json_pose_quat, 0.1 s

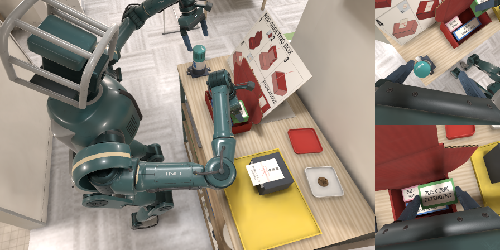R 532 -28 124, 44 -2 -90, -5 -100 -1, 84. L 459 289 227, 21 -26 -94, -77 -64 0, 110. Base. Camera 217 -519 878, 12 53 -84, 97 -25 -2
{"right": {"position": [0.532, -0.028, 0.124], "rotation": [0.004, 0.974, -0.027, 0.225], "gripper": 0.084}, "left": {"position": [0.459, 0.289, 0.227], "rotation": [0.073, 0.892, -0.418, 0.154], "gripper": 0.110}, "base": [0.000, 0.000, 0.000]}

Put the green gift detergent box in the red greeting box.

{"right": {"position": [0.533, -0.011, 0.123], "rotation": [0.000, 0.974, -0.011, 0.225], "gripper": 0.075}}
